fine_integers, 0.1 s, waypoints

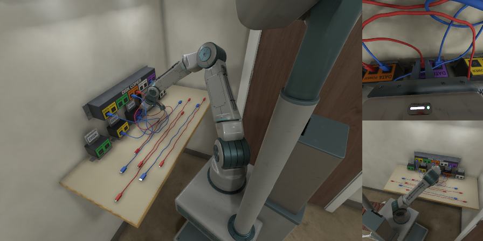R 667 -64 46, 48 13 -87, -27 96 0, 11. Base. Camera -93 442 676, 52 -58 -62, -77 -64 -4
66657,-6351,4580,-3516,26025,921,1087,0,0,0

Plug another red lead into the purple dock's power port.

67753,-6091,4576,-3427,25923,888,0,32,-1,4
